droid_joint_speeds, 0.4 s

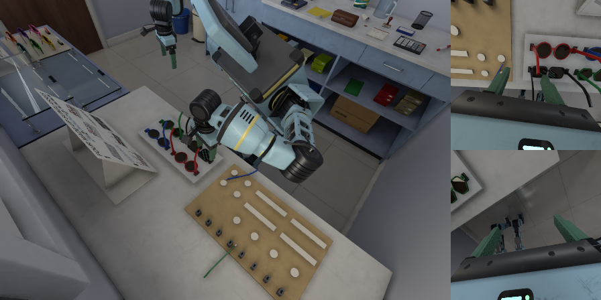R joints 22 132 39 117 134 -86 46, 401 -278 204, 0 0 -100, 0 -100 0, 110. L joints 149 49 -87 107 -70 104 68, 483 240 159, 0 0 -100, 13 -99 0, 64. Torso joints 252. Base. Camera 702 662 793, -35 -49 -80, -85 52 6

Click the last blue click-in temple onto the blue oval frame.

[0.01, 0.00, 0.00, 0.00, 0.00, 0.00, 0.00, 0.00, -0.11, 0.41, 0.02, 0.43, -0.08, -0.04, -0.40, 0.42, -0.001, 0.000, 0.000, 0.000]
